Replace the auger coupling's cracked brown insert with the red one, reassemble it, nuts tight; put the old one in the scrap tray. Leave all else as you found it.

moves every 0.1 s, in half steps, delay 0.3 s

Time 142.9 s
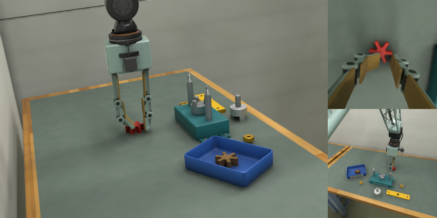C520 R469615550500600500598500518041e561457565

hold
hold
hold
R500500500
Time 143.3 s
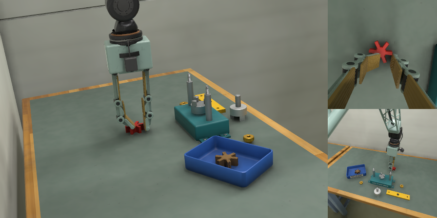C520 R470615549500600501598500517053e561458565

R500488500
R503474499
R503464499
R501466498
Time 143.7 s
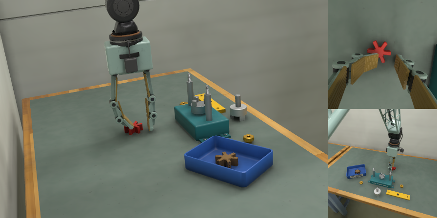C520 R469615550500600500598500518063e561457565

R498480499
R500492500
hold
hold
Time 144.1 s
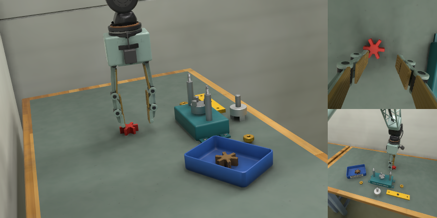C520 R470608549500600500598500518068e563454565

R480494511500498500500
R461494521
R461510521498498499500
R478532510498498499500
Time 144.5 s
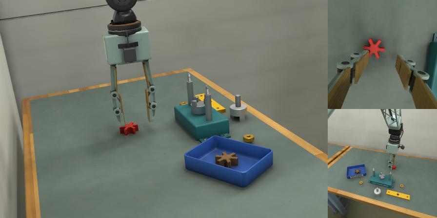C520 R469608550500600501598500518068e563454566

R491544505499498502500
R497542503
R499526502
R500510500
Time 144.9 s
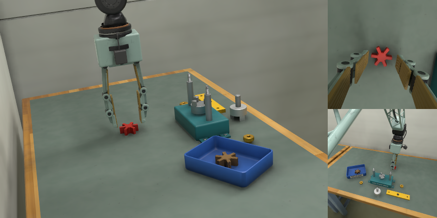C520 R463612553501600500598499520068e559461568

hold
R500500500500500500476
hold
R500500500
